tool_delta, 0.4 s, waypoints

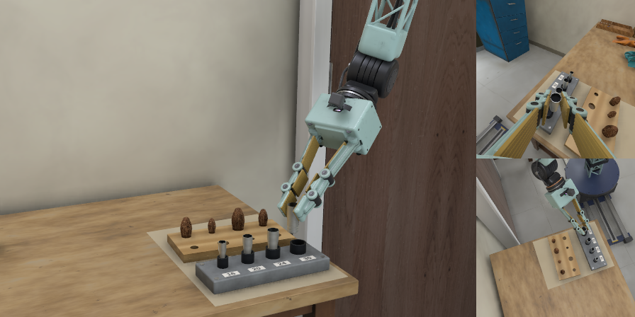R 110 416 1173, -50 65 -58, -77 -2 64, 23. Camera 1311, 0 27 96, 100 -1 0

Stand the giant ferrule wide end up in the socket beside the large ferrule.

R499491498505500498477
